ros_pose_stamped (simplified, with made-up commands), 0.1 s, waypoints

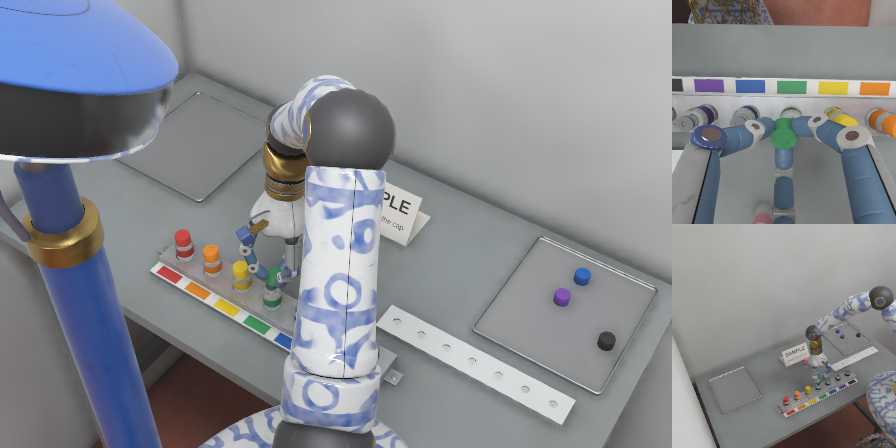R 357 296 100, -26 -1 -97, 48 87 -13, 19, tips 0 -18 145, 15 8 145, -16 9 146. Base. Camera -327 -278 1134, 57 39 -72, 55 -83 0
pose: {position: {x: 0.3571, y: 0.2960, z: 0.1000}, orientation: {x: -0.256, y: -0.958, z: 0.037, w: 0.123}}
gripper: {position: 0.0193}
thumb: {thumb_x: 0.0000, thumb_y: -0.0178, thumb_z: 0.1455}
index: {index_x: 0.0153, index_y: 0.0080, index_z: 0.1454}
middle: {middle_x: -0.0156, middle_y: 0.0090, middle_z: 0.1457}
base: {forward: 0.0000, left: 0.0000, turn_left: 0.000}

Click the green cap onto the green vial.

pose: {position: {x: 0.3534, y: 0.3058, z: 0.0914}, orientation: {x: -0.262, y: -0.956, z: 0.036, w: 0.125}}
gripper: {position: 0.0047}
thumb: {thumb_x: 0.0000, thumb_y: -0.0069, thumb_z: 0.1401}
index: {index_x: 0.0019, index_y: -0.0004, index_z: 0.1375}
middle: {middle_x: -0.0011, middle_y: 0.0009, middle_z: 0.1374}
base: {forward: 0.0001, left: -0.0004, turn_left: 0.000}
